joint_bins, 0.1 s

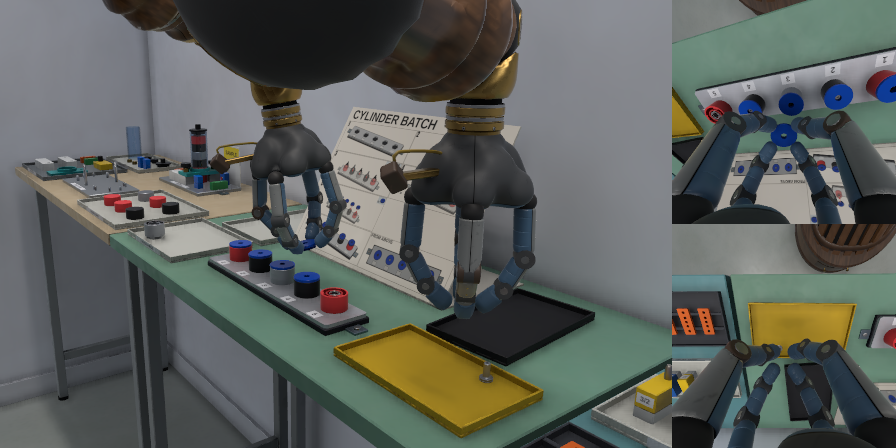R joints 84 55 -106 114 52 -91 -9, 519 -384 114, 0 0 -100, 71 70 0, 23, tips 0 -21 179, 21 0 178, 0 21 178, -21 0 179. L joints -84 67 114 107 -50 -73 -92, 553 -18 86, 13 -11 -99, -53 83 -16, 36, tips 0 28 178, 28 0 178, 0 -28 178, -28 0 178. Torso joints 552. Base. Camera 11 -828 371, 58 77 -26, 80 -60 1

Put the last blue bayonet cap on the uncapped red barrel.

128 128 128 128 128 128 128 29 128 128 128 128 128 128 128 128 128 128 128 128 121 130 129 125 127 134 135 42 128 128 128 128 128 128 128 128 128 128 128 128 129 128 128 128
